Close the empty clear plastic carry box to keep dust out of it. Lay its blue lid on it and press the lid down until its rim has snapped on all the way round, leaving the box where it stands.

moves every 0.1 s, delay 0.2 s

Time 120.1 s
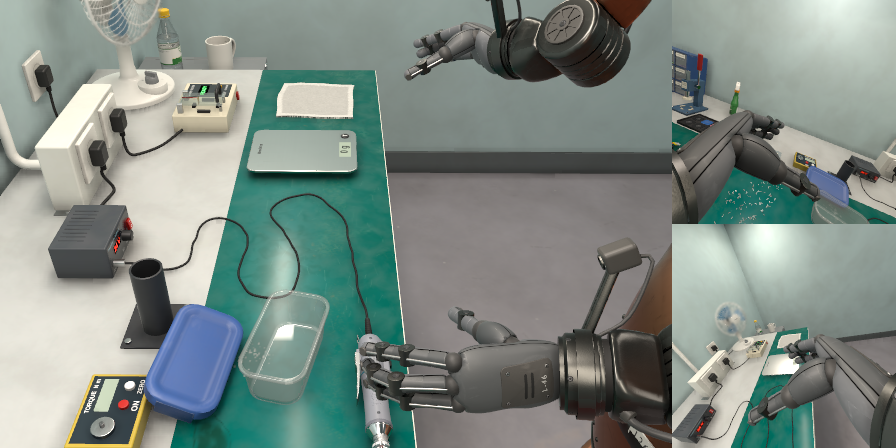C536 R524577442412544519523504597081t513490603i518589604m503590605r489590602e605505437 L516598345441534573580512559081t513510603i518411604m503411605r489410602e585518305

hold
Rt500499500i500502500
Rt500493497i500508496m500505498r500502499
Rt500486493i500515492m500511494r500508496
Rt499483489i500519487m500517488r500514492
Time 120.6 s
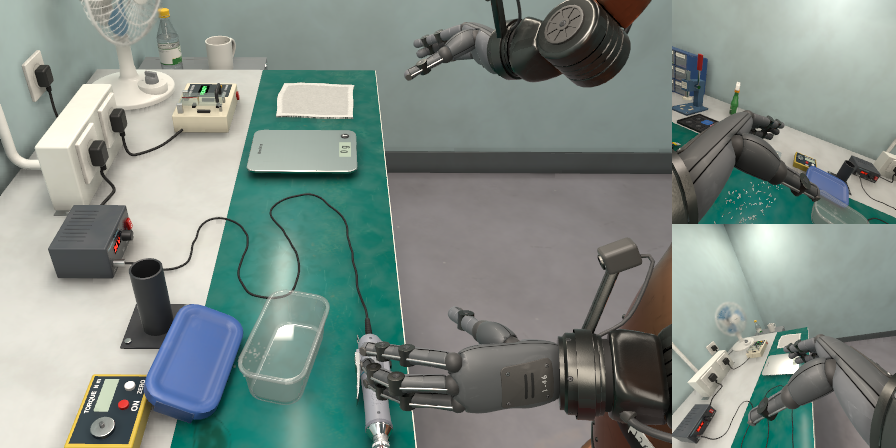C536 R524577442412544519523504597081t512489603i518590604m503590605r489590602e605505437 L516598345441534573580512559081t513510603i518411604m503411605r489410602e585518305

Rt500486489m500512491r500515490
Rt500493493i500509492m500509493
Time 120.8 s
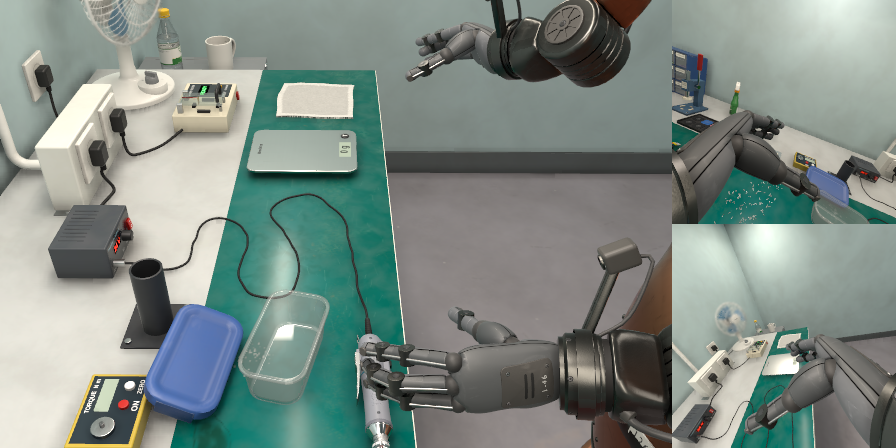C536 R524577442412544519523504597081t512477597i518602598m503600599r489598598e605505437 L516598345441534573580512559081t513510603i518411604m503411605r489410602e585518305

Rt501497496i500504496m500506496r500506495
Rm500504497r500505495
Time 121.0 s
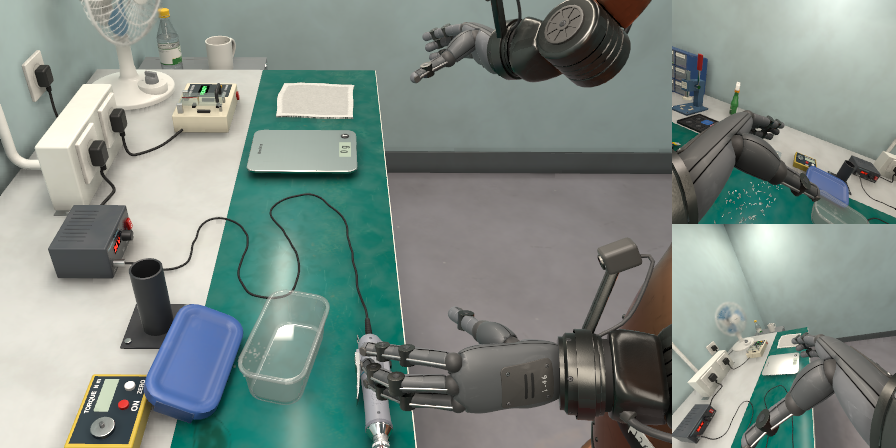C536 R524577442412544519523504597081t512471592i518608593m503606595r489605593e605505437 L516598345441534573580512559081t513510603i518411604m503411605r489410602e585518305

Ri500498501m500499500r500501499
R499500499501499500500t500505504i500493505m500494504r500494504
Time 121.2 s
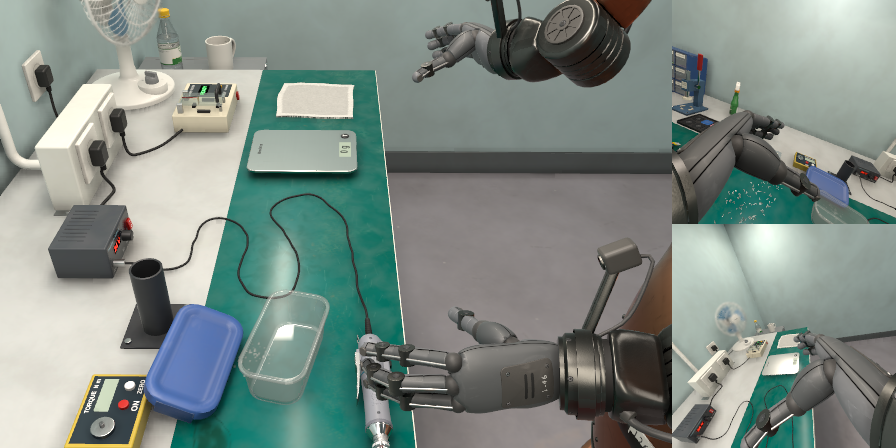C536 R524577442412544519523504597081t513470590i518610590m503610592r489608590e605505437 L516598345441534573580512559081t513510603i518411604m503411605r489410602e585518305

R496502497501498499500m500495504r500495504
R490504494503496497500i500494504m500495504r500495504
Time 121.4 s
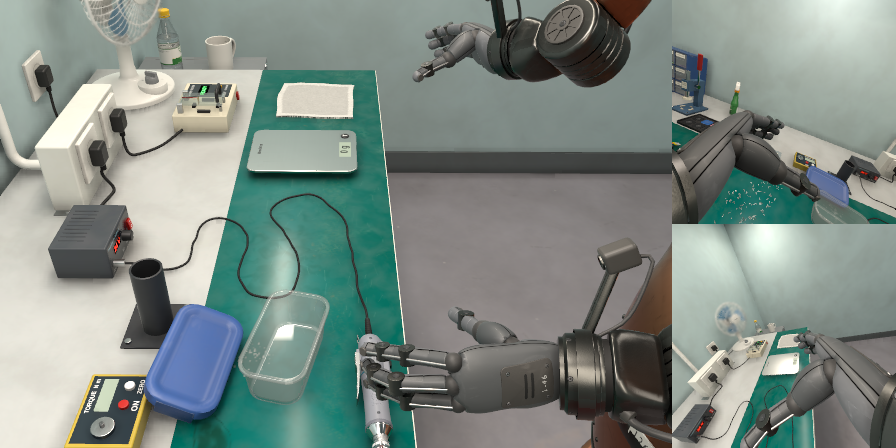C536 R524578442412544518522504597081t513470590i518608592m503608593r489608590e605505437 L516598345441534573580512559081t513510603i518411604m503411605r489410602e585518305

R484507491505493495500t500502502i500496503m500496503r500497503
R478512488507490494500i500498502
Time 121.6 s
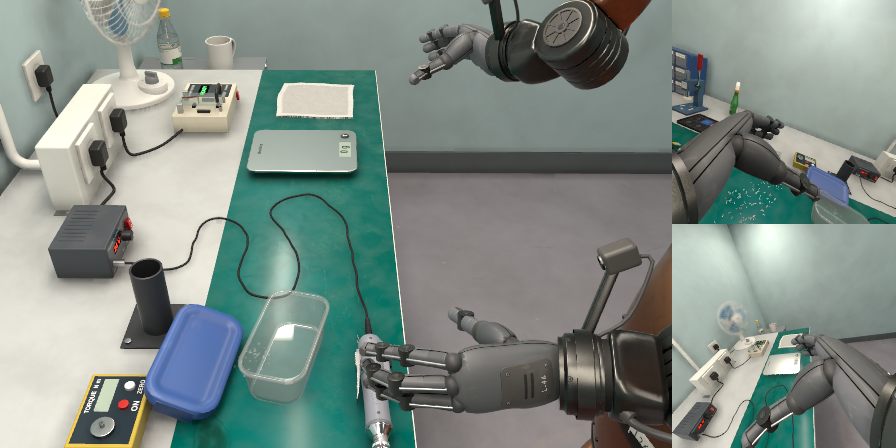C536 R522578441412544517521503598081t513473593i518604595m503605595r489605593e604506437 L516598345441534573580512559081t513510603i518411604m503411605r489410602e585518305

R473515484508488493500t500501501r500499501
R469519482509487493500t500502501
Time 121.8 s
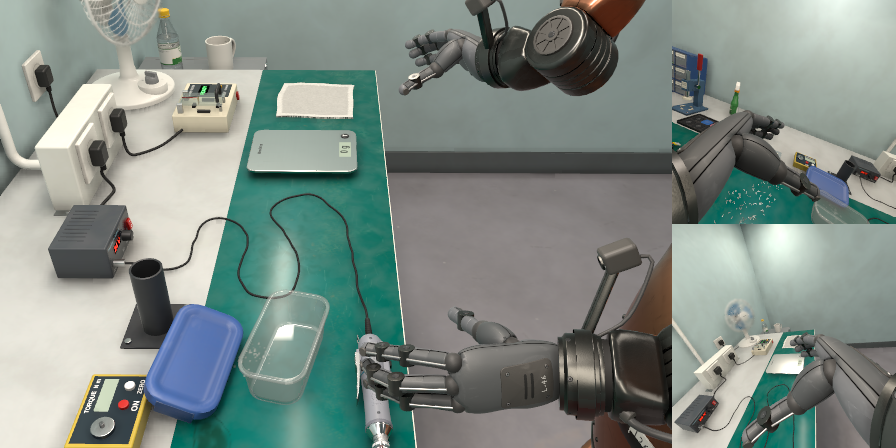C536 R518580439413547514514497599081t513475594i518602596m503603597r489603595e601506435 L516598345441534573580512559081t513510603i518411604m503411605r489410602e585518305

R467521481509486493500t500503502i500497502m500498501
R466523480509486492500t500501501i500499500m500500501
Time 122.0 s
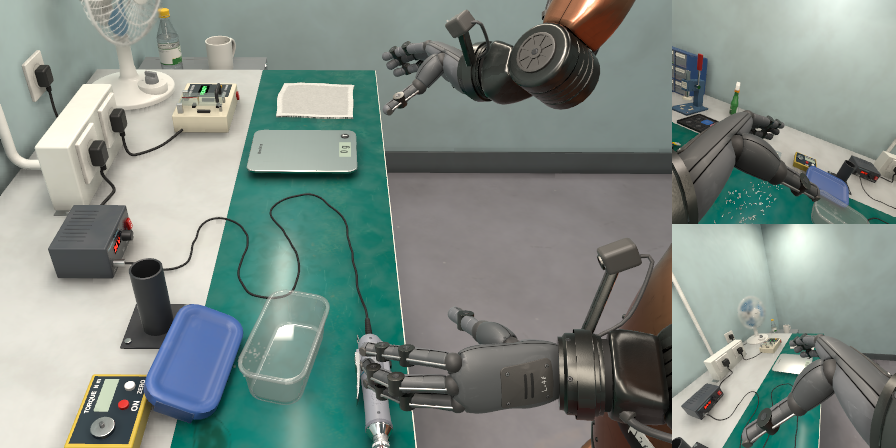C536 R512584435415552509504490599081t513476595i518601597m503602598r489602595e596508433 L516598345441534573580512559081t513510603i518411604m503411605r489410602e585518305

R466524479509487492500i500500499
R465525478508487493500m500501500
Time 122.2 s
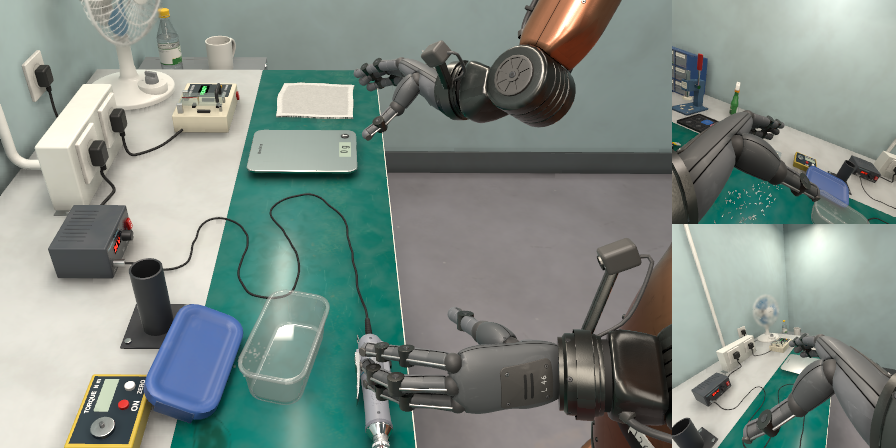C536 R503591429418557502490482598081t513477596i518600598m503601598r489602595e586513428 L516598345441534573580512559081t513510603i518411604m503411605r489410602e585518305

R465527478508487493500
R465528479509487493500i500501500
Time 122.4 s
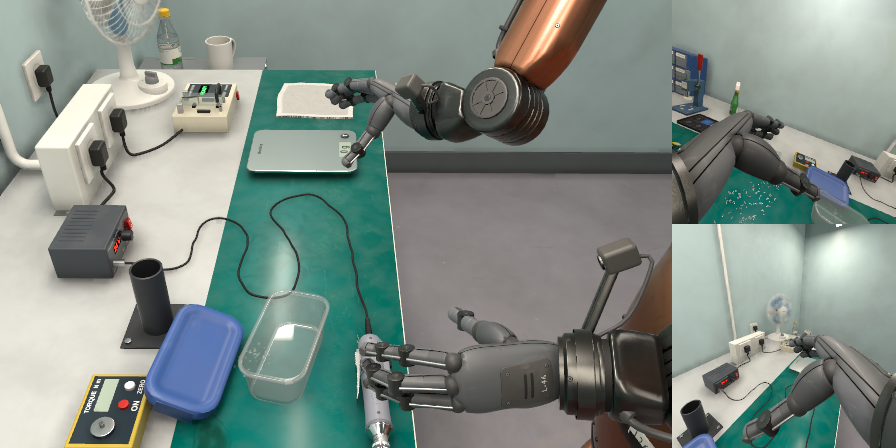C536 R497595425421561500482478596081t513477596i518600597m503602598r489602595e582515426 L516598345441534573580512559081t513510603i518411604m503411605r489410602e585518305

R465528479509487493500
R465528480509487492500
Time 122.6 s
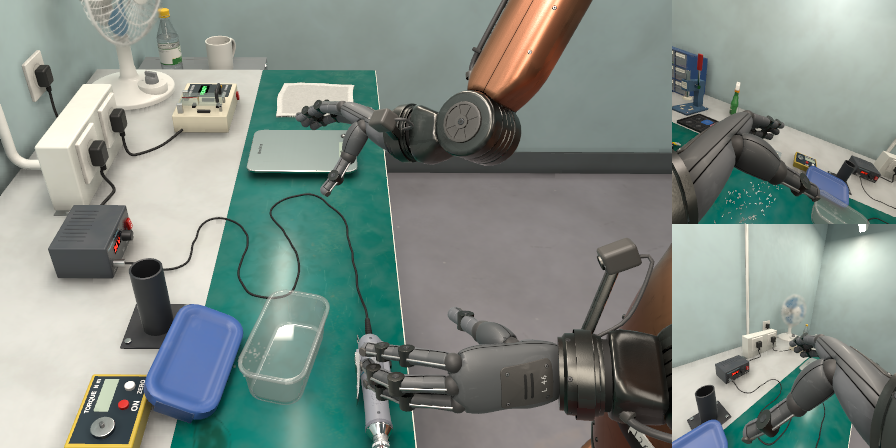C536 R489602420424565496472473592081t513477596i518601597m503602598r489602595e576519423 L516598345441534573580512559081t513510603i518411604m503411605r489410602e585518305

R466529480509487492500
R467529480508486493500
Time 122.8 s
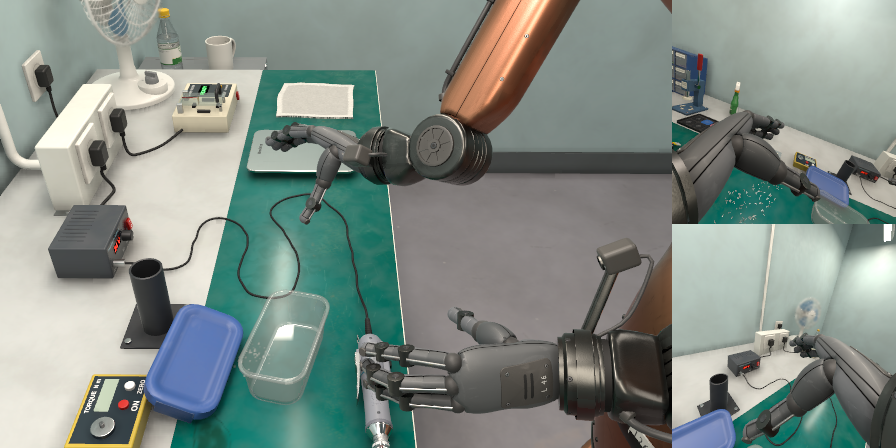C536 R480610415430571493458468585081t513477596i518601597m503602598r489602595e567528418 L516598345441534573580512559081t513510603i518411604m503411605r489410602e585518305

R468528480508486493500
R470527482509487493500
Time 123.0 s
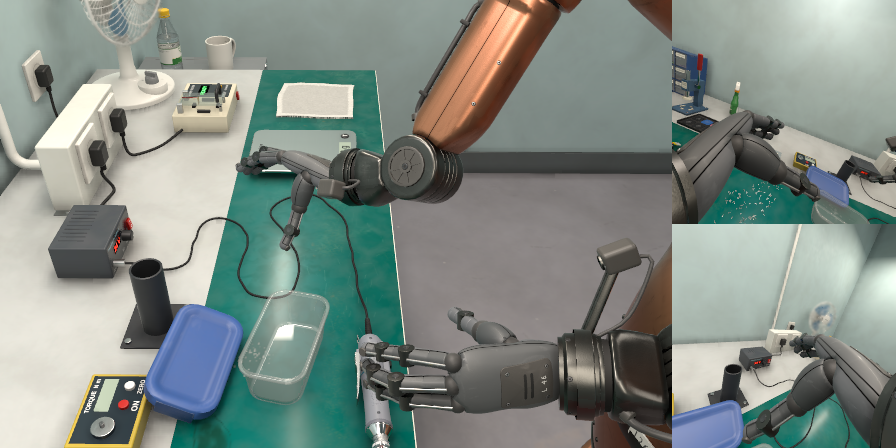C536 R472617410435576490448465578081t513477596i518601597m503602598r489602595e563534415 L516598345441534573580511559081t513510603i518411604m503411605r489410602e585518305

R471526483509487493500
R473525484509487492500
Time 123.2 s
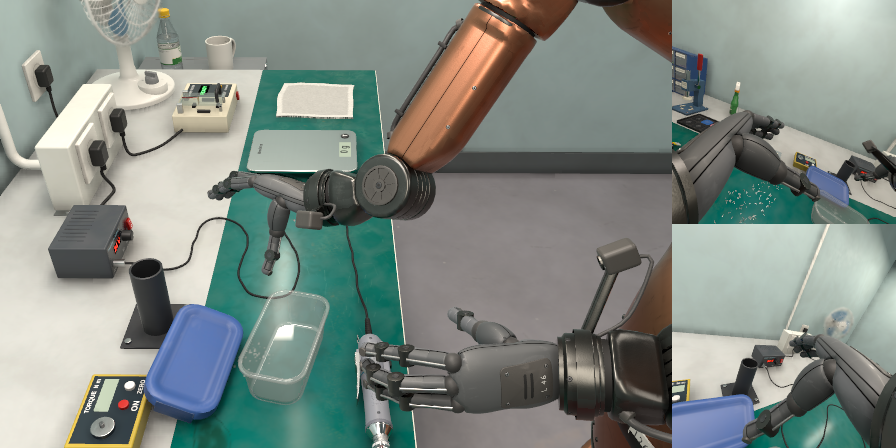C536 R466624406441580490438463569081t513477596i518601597m503602598r489602595e559541412 L516598345441534573580512559081t513510603i518411604m503411605r489410602e585518305

R476524485509487492500
R478522486508487493500
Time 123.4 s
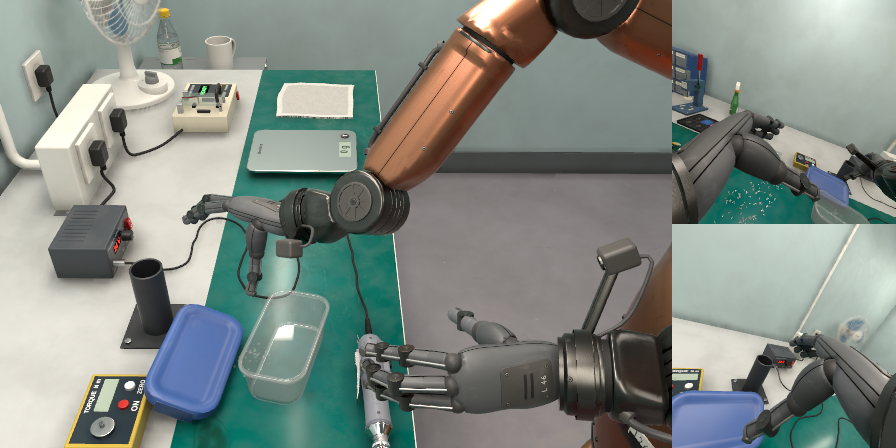C536 R461628403445583489431463563081t513477596i518601597m503602598r489602595e557544411 L516598345441534573580511559081t513510603i518411604m503411605r489410602e585518305

R480520488508487493500
R484517491508488493500
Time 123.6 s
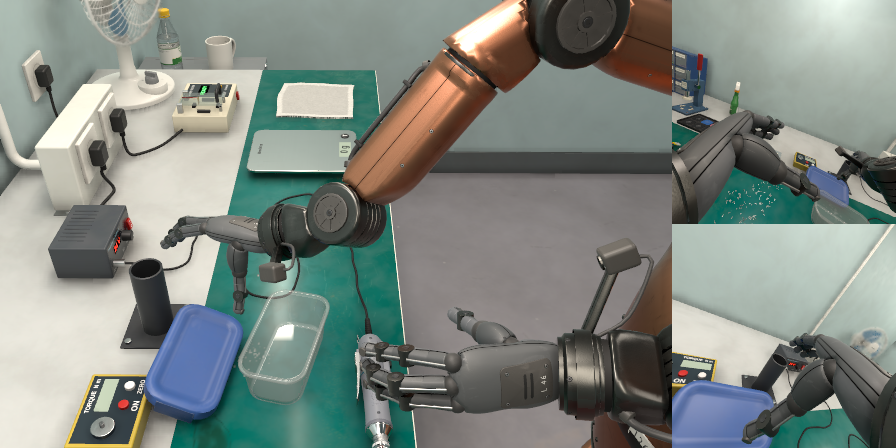C536 R456634400452587490423464553081t513477596i518601597m503602598r489602595e554550409 L516598345441534573580511559081t513510603i518411604m503411605r489410602e585518305

R489513494507490494500
R493509495505492496500
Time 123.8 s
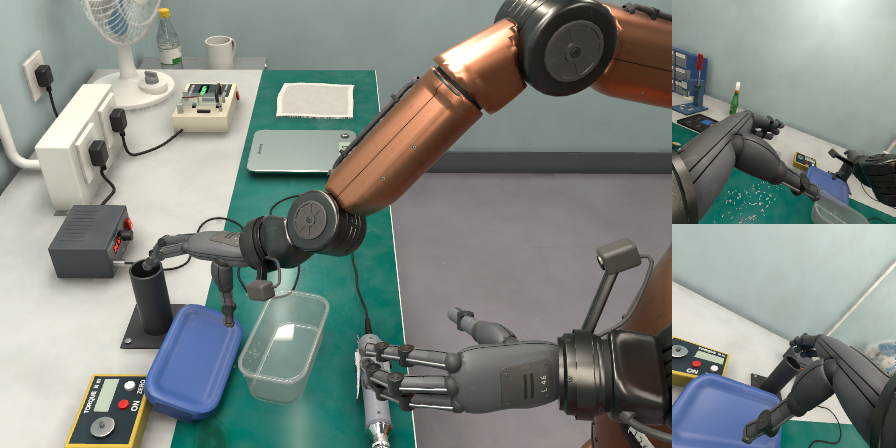C536 R452639397458590491416465543081t513477596i518601597m503602598r489602595e552557407 L516598345441534573580511559081t513510603i518411604m503411605r489410602e585518305

R496505497504495497500
R498502499502497499500
